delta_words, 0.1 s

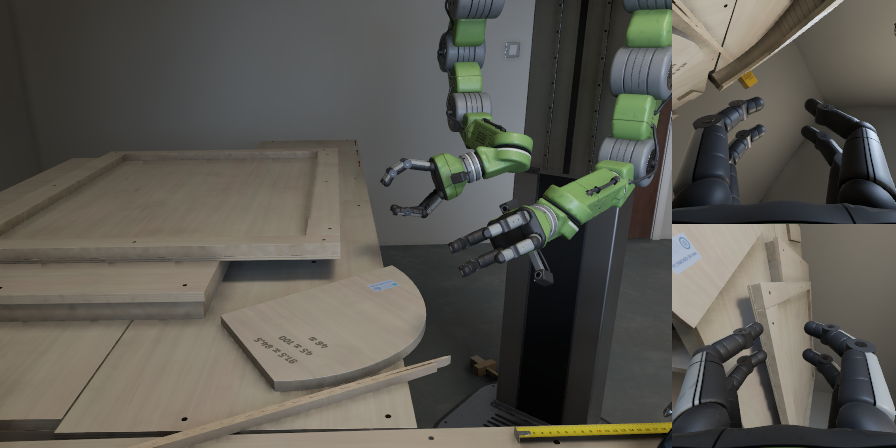R 111 309 1127, -95 32 -7, -32 -94 12, 45, tips 18 -30 147, 18 31 146, -18 31 146, -18 -30 146. L 193 286 742, -71 0 -71, 59 -55 -59, 45, tips 18 30 146, 18 -30 147, -18 -30 147, -18 30 147. Camera 1341, 0 31 95, 100 2 0

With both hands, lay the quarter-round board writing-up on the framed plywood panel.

R right 18 down 7 near 32 ccw 12 tipleft 5 open 1t500500500i500501500m500501500r500500500 L left 11 down 13 away 24 tipnear 14 cw 13 tipright 9 open 1t500500500i500500500m500500500r500500500
